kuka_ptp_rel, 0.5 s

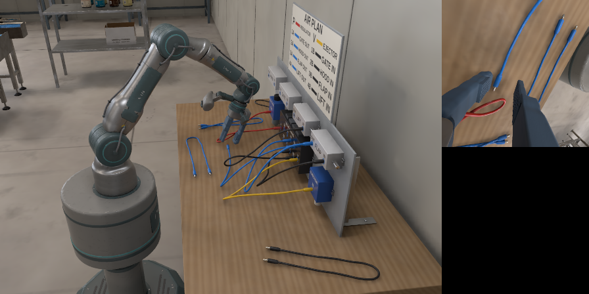R joints -28 32 98 6 72 -77, 432 244 858, -38 -9 -92, -90 -20 39, 44. Torso joints 50. Base. Camera 414 -1222 1663, 0 87 -50, 100 -1 -1

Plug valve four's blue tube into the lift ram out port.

PTP_REL {A1 -0.05, A2 0.61, A3 0.25, A4 0.05, A5 -0.86, A6 -0.06}
